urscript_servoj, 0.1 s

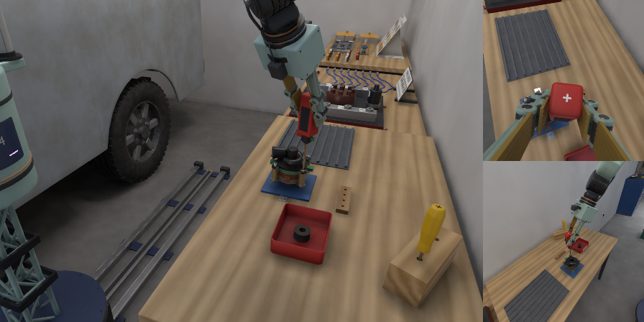R joints -10 47 103 68 26 -114, 881 290 245, 24 46 -86, 89 -45 1, 41. Torso joints 333. Base. Camera 985 -551 568, -28 83 -49, 94 33 2
servoj([-0.1729, 0.8125, 1.7903, 1.1785, 0.4623, -1.9975])
rq_move(195)
set_torso([0.333])
set_base([0.000, 0.000, 0.0000])

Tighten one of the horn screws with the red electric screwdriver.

servoj([-0.1746, 0.8006, 1.7946, 1.1680, 0.4594, -1.9765])
rq_move(209)
set_base([0.000, 0.000, 0.0001])
